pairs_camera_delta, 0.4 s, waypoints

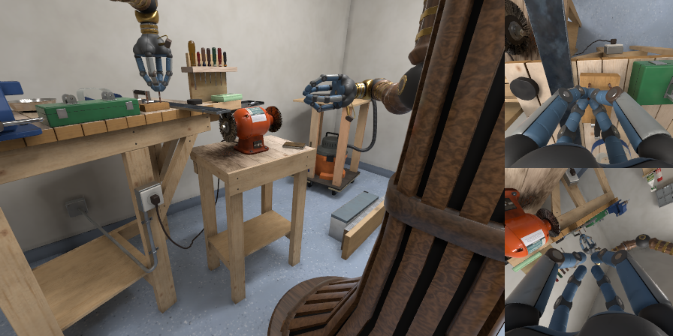R 217 -280 897, -99 11 -9, -3 -79 -61, 21, tips 0 -20 179, 19 0 179, 0 20 179, -20 0 179. L -366 -316 912, 1 92 38, 8 38 -92, 0, tips 0 8 178, 9 0 179, 0 -10 179, -9 0 179. Base. Camera 1123, -1 -92 -39

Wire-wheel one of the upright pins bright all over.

R: position x=-2 y=-58 z=+1 rotation rx=+37.1 ry=-12.8 rz=+12.0 grip=-1 thumb thumb_x=+0 thumb_y=+0 thumb_z=+0 index index_x=+0 index_y=+0 index_z=+0 middle middle_x=+0 middle_y=+0 middle_z=+0 ring ring_x=-1 ring_y=+1 ring_z=+0 | L: position x=+0 y=+0 z=+0 thumb thumb_x=+0 thumb_y=-25 thumb_z=-18 index index_x=-42 index_y=-1 index_z=-37 middle middle_x=+0 middle_y=+45 middle_z=-42 ring ring_x=+44 ring_y=-2 ring_z=-41 | base forward=+0 left=+0 turn_left=+0.0
